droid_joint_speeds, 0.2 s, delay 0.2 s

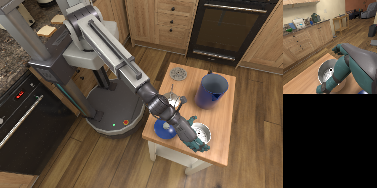R joints 34 78 92 38 -24 20, 711 -340 884, 70 35 -62, 45 -89 0, 93, tips 15 -22 116, 21 115 112, 4 117 116, -13 117 112, -29 113 90. Torso joints 616. Camera 571 -605 1550, -22 50 -84, 96 28 -8

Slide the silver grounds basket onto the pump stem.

[0.01, -0.13, 0.021, 0.27, 0.08, -0.27, 0.00, 0.000, 0.000, 0.000, 0.000, 0.000, 0.000, 0.000, 0.000, 0.000, 0.000, 0.000, 0.000, 0.000, 0.000, 0.000, 0.000]
